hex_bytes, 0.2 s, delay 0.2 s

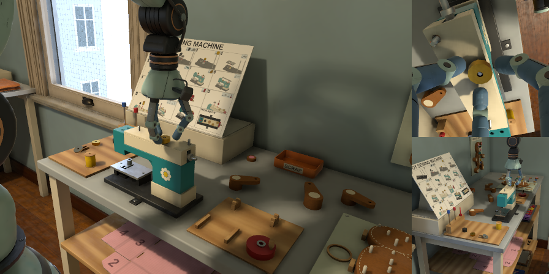R -82 264 671, 0 100 1, -99 0 -11, 35, tips 0 -26 146, 22 12 146, -23 13 146. Base. Camera 435, 2 37 93, 100 -5 0

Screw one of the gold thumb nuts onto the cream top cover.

8017FD8148107F4553BFB800800800800800800800800800800800800
